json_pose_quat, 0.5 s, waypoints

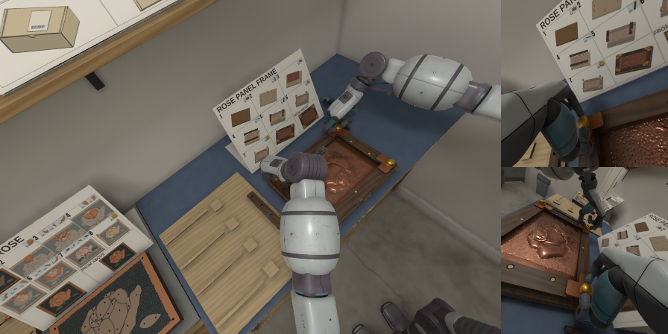R 754 -189 845, 0 4 -100, 12 99 4, 11, tips 24 36 133, 26 80 135, 9 54 92. L 710 139 846, 4 3 -100, -93 -36 -5, 11, tips 24 -35 133, 26 -80 135, 9 -54 92. Base. Camera 341 328 1607, 52 -16 -84, -52 -84 -16
{"right": {"position": [0.754, -0.189, 0.845], "rotation": [0.003, -0.062, -0.998, -0.021], "gripper": 0.011, "thumb": [0.024, 0.036, 0.133], "index": [0.026, 0.080, 0.135], "middle": [0.009, 0.054, 0.092]}, "left": {"position": [0.710, 0.139, 0.846], "rotation": [0.026, -0.824, 0.566, -0.007], "gripper": 0.011, "thumb": [0.024, -0.035, 0.133], "index": [0.026, -0.080, 0.135], "middle": [0.009, -0.054, 0.092]}, "base": [0.000, 0.000, 0.000]}

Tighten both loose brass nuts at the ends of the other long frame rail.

{"right": {"position": [0.754, -0.191, 0.846], "rotation": [-0.011, -0.463, -0.886, -0.024], "gripper": 0.000, "thumb": [0.025, 0.042, 0.131], "index": [0.027, 0.074, 0.133], "middle": [0.009, 0.054, 0.084]}, "left": {"position": [0.713, 0.137, 0.847], "rotation": [0.014, -0.519, 0.855, -0.022], "gripper": 0.000, "thumb": [0.025, -0.041, 0.131], "index": [0.027, -0.073, 0.133], "middle": [0.009, -0.054, 0.084]}}
